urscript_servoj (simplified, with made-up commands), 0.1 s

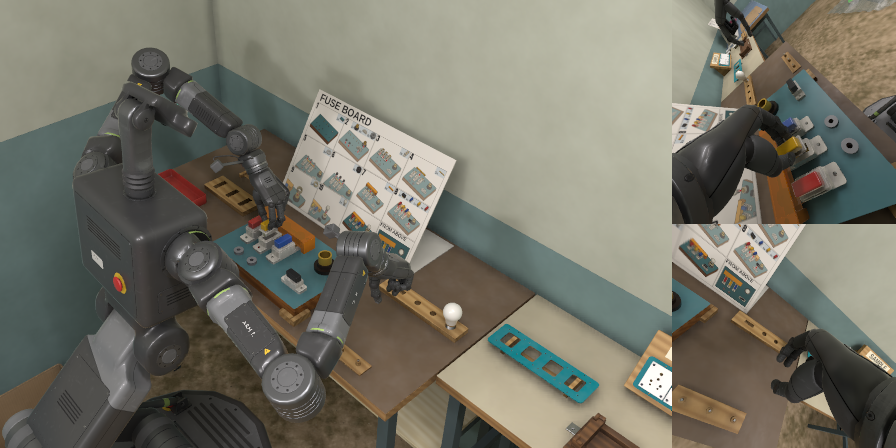R joints 123 103 -97 129 81 -75 27, 361 -416 171, 0 0 -100, 100 0 0, 28, tips 15 25 125, 24 68 125, 7 68 125, -10 41 66, -21 39 59. L joints 125 33 -121 118 122 -31 -25, 371 14 113, 0 0 -100, -1 100 0, 15, tips 15 -31 124, 23 -61 125, 6 -60 126, -10 -43 55, -22 -42 51. Torso joints 223. Base. Camera -507 -1193 1272, 53 58 -62, 74 -67 1
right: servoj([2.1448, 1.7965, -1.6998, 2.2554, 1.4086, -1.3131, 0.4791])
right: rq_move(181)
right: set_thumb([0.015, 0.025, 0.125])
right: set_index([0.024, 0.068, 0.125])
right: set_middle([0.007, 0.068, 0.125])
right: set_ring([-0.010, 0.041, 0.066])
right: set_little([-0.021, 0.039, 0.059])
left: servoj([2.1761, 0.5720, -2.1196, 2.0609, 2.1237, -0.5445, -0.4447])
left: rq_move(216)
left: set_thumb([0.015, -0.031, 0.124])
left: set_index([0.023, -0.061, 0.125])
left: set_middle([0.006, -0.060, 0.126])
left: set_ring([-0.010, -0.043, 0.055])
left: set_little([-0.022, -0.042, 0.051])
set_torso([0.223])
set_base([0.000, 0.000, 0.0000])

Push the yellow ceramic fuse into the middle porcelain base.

right: servoj([2.1469, 1.7965, -1.6966, 2.2554, 1.4112, -1.3164, 0.4785])
right: rq_move(180)
right: set_index([0.024, 0.068, 0.126])
left: servoj([2.1682, 0.5631, -2.1259, 2.0530, 2.1374, -0.5406, -0.4770])
left: rq_move(255)
left: set_thumb([0.017, -0.053, 0.117])
left: set_index([0.022, -0.050, 0.121])
left: set_middle([0.006, -0.048, 0.121])
left: set_ring([-0.010, -0.043, 0.056])
left: set_little([-0.021, -0.042, 0.051])
set_torso([0.222])
